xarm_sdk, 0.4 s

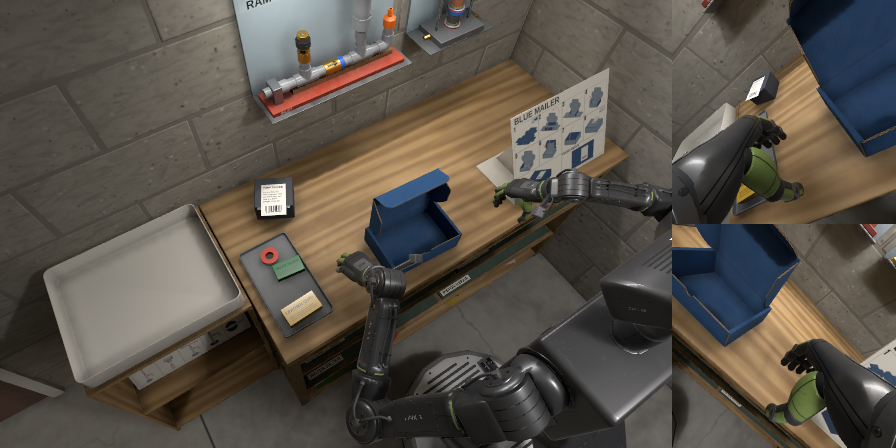R 411 -239 920, -5 -1 -100, 98 17 -5, 62, tips 15 8 124, 21 85 125, 4 85 125, -13 86 122, -27 88 109. L 479 229 890, 5 0 -100, -100 -3 -5, 70, tips 15 -4 124, 21 -90 126, 4 -89 125, -13 -90 122, -27 -91 109. Base. Camera 98 551 1990, 43 -28 -86, -53 -85 0
right.set_servo_cartesian([410.9, -238.6, 920.1, -177.0, -0.1, 99.6])
right.set_gripper_position(551)
right.move_thumb(15.0, 7.9, 124.2)
right.move_index(20.7, 85.3, 125.5)
right.move_middle(3.7, 85.1, 125.2)
right.move_ring(-12.8, 86.2, 121.7)
right.move_little(-27.2, 88.3, 109.1)
left.set_servo_cartesian([479.0, 229.3, 890.2, -177.3, -0.2, -88.0])
left.set_gripper_position(622)
left.move_thumb(14.9, -4.2, 124.3)
left.move_index(20.8, -89.7, 125.7)
left.move_middle(4.2, -89.2, 125.5)
left.move_ring(-12.8, -90.1, 122.0)
left.move_little(-27.1, -90.8, 108.6)
base.move(0.0, 0.0, 0.0)

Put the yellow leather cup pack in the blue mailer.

right.set_servo_cartesian([410.9, -238.5, 920.0, -176.9, -0.1, 99.7])
right.move_thumb(14.9, 8.4, 124.3)
right.move_index(20.7, 85.5, 125.5)
right.move_middle(3.8, 85.3, 125.3)
right.move_ring(-12.8, 85.7, 122.1)
right.move_little(-27.3, 88.2, 108.8)
left.set_servo_cartesian([500.2, 331.0, 884.5, -178.9, -0.2, -87.4])
left.set_gripper_position(630)
left.move_thumb(15.0, -3.8, 124.3)
left.move_index(20.8, -89.9, 125.7)
left.move_middle(4.2, -89.4, 125.5)
left.move_ring(-12.9, -89.4, 122.0)
left.move_little(-27.3, -92.2, 108.5)
base.move(0.0, 0.1, 0.0)
